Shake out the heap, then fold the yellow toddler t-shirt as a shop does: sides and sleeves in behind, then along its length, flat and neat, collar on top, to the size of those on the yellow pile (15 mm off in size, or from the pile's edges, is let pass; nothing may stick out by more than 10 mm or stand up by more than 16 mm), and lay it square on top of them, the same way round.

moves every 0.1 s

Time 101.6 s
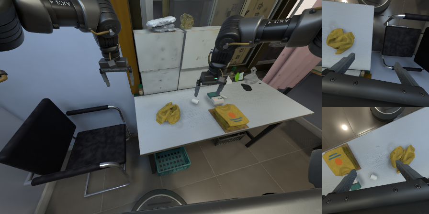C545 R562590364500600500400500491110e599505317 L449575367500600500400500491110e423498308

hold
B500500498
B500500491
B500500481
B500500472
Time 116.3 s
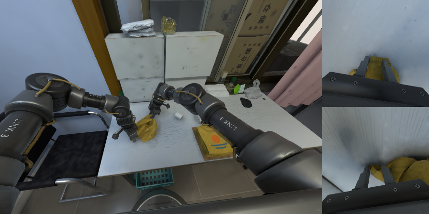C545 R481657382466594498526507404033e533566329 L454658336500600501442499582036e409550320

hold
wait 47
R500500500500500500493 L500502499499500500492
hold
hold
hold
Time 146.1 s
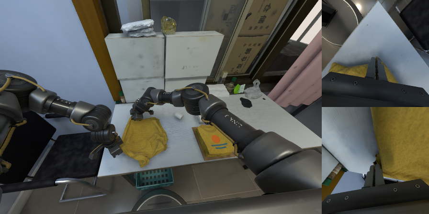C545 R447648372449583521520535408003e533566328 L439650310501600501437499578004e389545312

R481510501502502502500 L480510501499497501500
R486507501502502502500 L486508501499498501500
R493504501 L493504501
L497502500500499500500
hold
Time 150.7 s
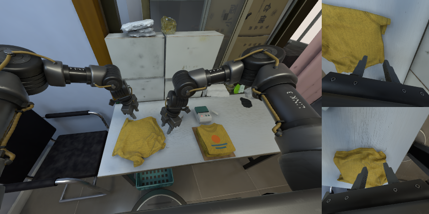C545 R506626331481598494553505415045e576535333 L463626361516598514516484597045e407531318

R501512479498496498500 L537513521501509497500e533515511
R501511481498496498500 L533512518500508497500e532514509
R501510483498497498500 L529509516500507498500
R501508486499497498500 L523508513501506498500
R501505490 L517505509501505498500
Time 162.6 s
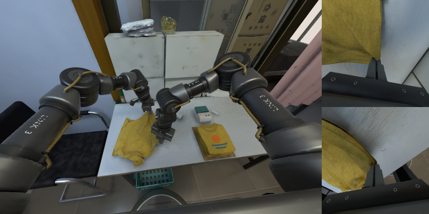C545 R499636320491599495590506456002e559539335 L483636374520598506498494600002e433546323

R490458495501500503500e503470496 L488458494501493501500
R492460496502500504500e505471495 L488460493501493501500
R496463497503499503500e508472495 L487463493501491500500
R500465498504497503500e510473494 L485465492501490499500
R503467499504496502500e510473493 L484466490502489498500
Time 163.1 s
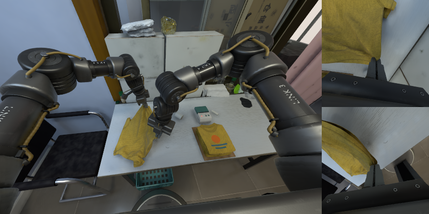C545 R496617318485599499590513458002e561524332 L476617371518598511483492598002e421532321

R504466499505496502500e510471491 L483466489502488498500
R505466499506496502500 L482466487502487499500
R506466499506495503500 L482466487502487499500
R506466500506495503500 L482467486502487499500
R506467500506495503500 L483467486501487498500
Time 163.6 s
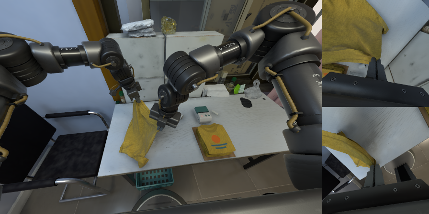C545 R499600318481598507592521467002e568511327 L467600365518596519462488592002e406522315

R506467500507495503500 L483467485501487498500
R506468500507495503500 L483467485502487499500
R506468500506495503500 L484468485502487499500e484472482
R506468501506495502500 L487468484502487498500e487469480
R507468504507496500500 L489469482503486497500e486473480
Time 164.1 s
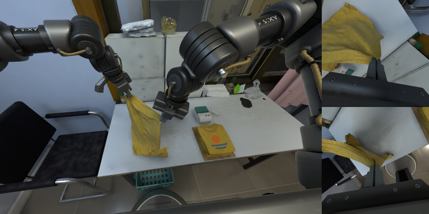C545 R502584318475596516593528477002e576500320 L459584357516595527442487581002e397511307

R507469508508496498500 L491469480503486497500e486475479
R507469512509496497500 L491469477504485496500e488472476
R506468515510496497500 L492467475504484495500e487473474
R507467516510496496500 L493467473504484495500e488476475
R507467518510496496500 L493467472504484496500e491473473
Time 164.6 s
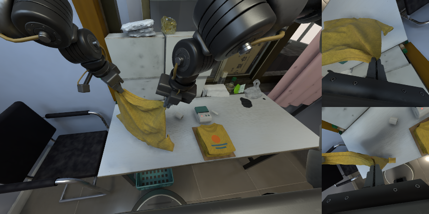C545 R505567324478593529596526488002e580489312 L455567346514592537422487562002e390498295

R507469518510496496500 L494469473504484496500e495470470
R507471518510496497500e505483482 L494471474504485496500e496472471
R506473517509497497500e504481480 L495473476503486496500e497478474
R505476515508497497500e502480479 L496476479503487496500e499478474
R504480513507497497500e501485483 L496481483503488496500e502478474
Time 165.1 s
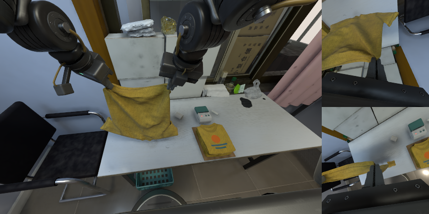C545 R508553333481589542598522498002e582480303 L452553333510588546409489539002e388485281

R503484510506498498500e501490489 L496485486502490497500e502482479
R502491506504499499500 L498491492501494498500
hold
hold
hold
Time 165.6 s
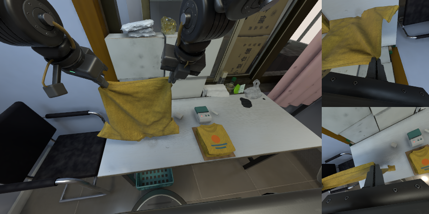C545 R509549335482587547598520501002e582477300 L451549329508587549405492530002e388480275

hold
hold
hold
hold
hold
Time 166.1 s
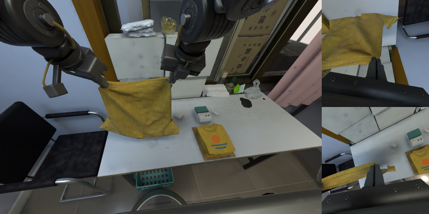C545 R509549335482587547598520501002e582477300 L451549329508587549405492530002e388480276

hold
hold
hold
hold
hold
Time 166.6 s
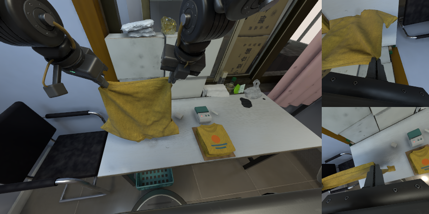C545 R509549335482587547598520501002e582477300 L451549329508587549405492530002e388480276

hold
hold
hold
hold
hold
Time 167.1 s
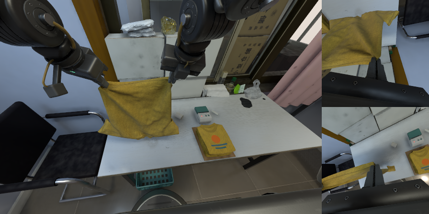C545 R509549335482587547598520501002e582477300 L451549329508587549405492530002e388480276

hold
hold
hold
hold
hold
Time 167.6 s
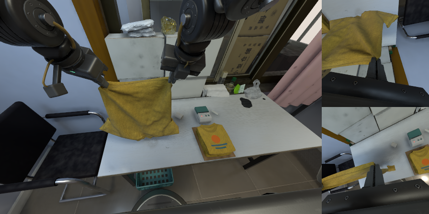C545 R509549335482587547598520501002e582477300 L451549329508587549405492530002e388480276

hold
hold
hold
hold
hold
hold
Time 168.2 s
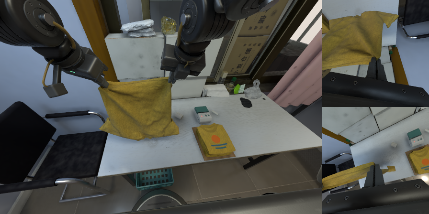C545 R509549335482587547598520501002e582477300 L451549329508587549405492530002e388480276

hold
hold
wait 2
R501502496498500499500 L501502495498501501500
R501505491495500498500 L501505490495502502500
R502508485493500497500 L501508485493504503500
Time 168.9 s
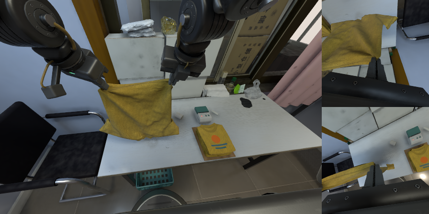C545 R510551333484589543598518500002e581477300 L451551327507589545406491533002e388480276

R502509482492500497500 L502509482492504503500
R503511478491501497500 L502511479491505503500
R503512476491501497500 L502512476490505503500
R503513475490501496500 L502513475490505503500
R503514474489500496500 L502514474490506503500e503499501
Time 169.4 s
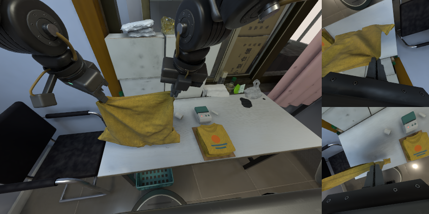C545 R511556322489595529599512497002e580478301 L452557316506595530410492542002e389481277

R503515474489500496500 L502515474489506503500
R504516475489501496500 L502515475488506503500
R504515477490501496500e494503504 L502515477489506504500
R503515479490501496500 L502515479489506504500
R502514483490500496500 L501514482490506503500
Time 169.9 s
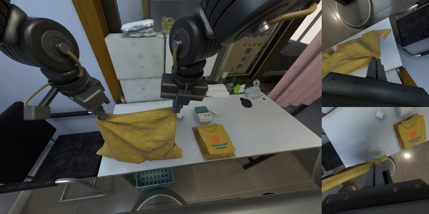C545 R512564310496599512600505494002e577480304 L453564304502599512415495552002e392481280

R502514488491500497500 L500513487492505502500
R500513499497500498500 L499513499497502501500
R499514510502501500500 L499514510502498500500
R498513519505500501500 L498513520505497500500
R498513525506500502500 L497513525506497500500
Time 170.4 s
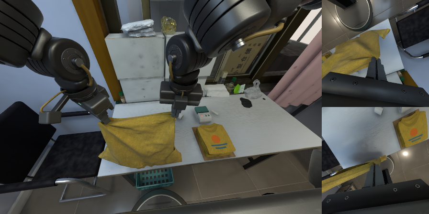C545 R512571313497599510600504494002e575484309 L453571307501599511415495553002e393485285

R497513529506500502500 L497513529506497499500
R497514532506500502500 L497514531506497499500e501510511
R497514532505500501500 L496514532506497499500
R497514531506500501500 L496515531506497499500
R497515530505500501500e495511510 L497516530505497499500
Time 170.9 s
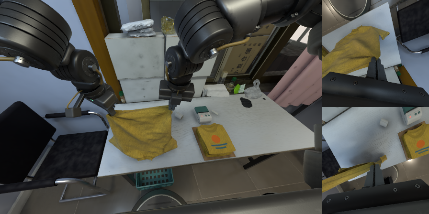C545 R511578329494598519600507494002e573490314 L451578323502598520412492548002e393490291

R497517531505500501500e496512510 L497516530504497499500
R496517531504500501500e496514511 L496517531504497499500
R496518532505500502500e496516511 L496518532505497499500
R496518532504500502500 L496518532505497499500
R497518531504500501500 L497518531504497499500
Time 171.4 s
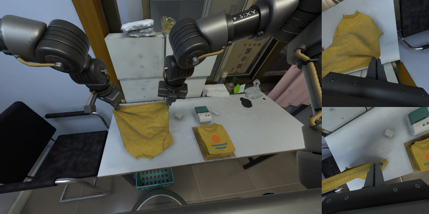C545 R509587345492596526599510495002e571497319 L449587338502596527410490542002e394499298

R497519531504500501500 L497519531504497499500
R497520530504500501500 L497520530504497499500e504517513
R497522528503500501500 L497521528503497499500e505516512
R498523527 L497523527502496499500
R498524526502500500500 L498524526502497499500
